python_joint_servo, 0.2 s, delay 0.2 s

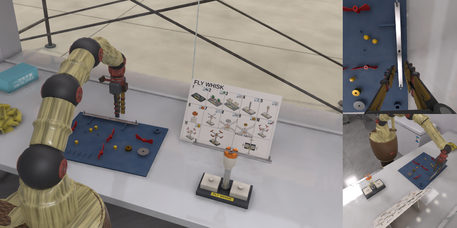R joints -14 54 18 52 0 56 97, 788 185 75, 0 -1 -100, 99 12 -1, 28. Torso joints 261. Base. Camera -560 -587 1094, 78 29 -55, 37 -93 4
arm.servo_j([-0.239, 0.942, 0.317, 0.899, -0.003, 0.982, 1.693])
arm.gripper.move(0.028)
torso.move(0.261)
base.move(0.000, 0.000, 0.000)

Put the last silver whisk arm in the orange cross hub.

arm.servo_j([-0.239, 0.943, 0.320, 0.899, 0.000, 0.971, 1.691])
